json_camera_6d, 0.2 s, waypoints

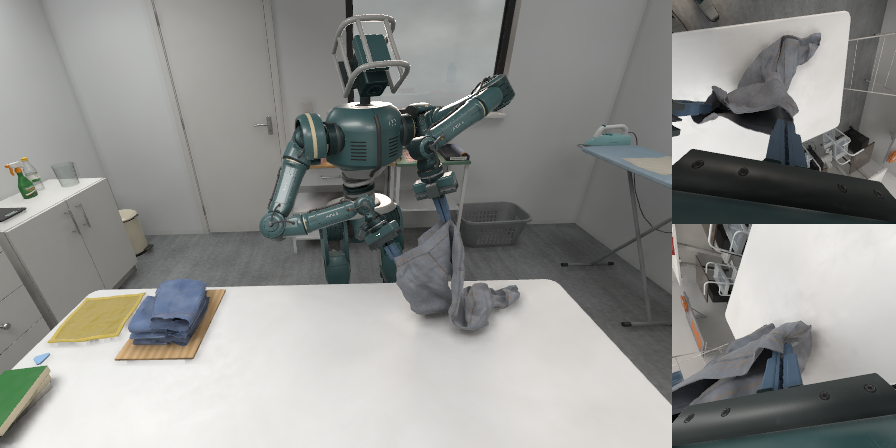R 198 119 1045, 51 86 -10, -66 46 59, 2. L 315 -22 961, 38 88 28, 82 -18 -54, 2. Base. Camera 803, -4 -89 -46
{"right": {"position": [0.198, 0.119, 1.045], "rotation": [-0.556, 0.233, -0.798, -0.660, 0.460, 0.594], "gripper": 0.002}, "left": {"position": [0.315, -0.022, 0.961], "rotation": [0.423, -0.439, 0.793, 0.821, -0.185, -0.541], "gripper": 0.002}, "base": [0.000, 0.000, 0.000]}

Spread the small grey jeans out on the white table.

{"right": {"position": [0.183, 0.108, 1.025], "rotation": [-0.484, 0.140, -0.864, -0.747, 0.449, 0.491], "gripper": 0.001}, "left": {"position": [0.321, -0.025, 0.957], "rotation": [0.530, -0.421, 0.736, 0.759, -0.153, -0.633], "gripper": 0.000}, "base": [0.000, 0.000, 0.000]}
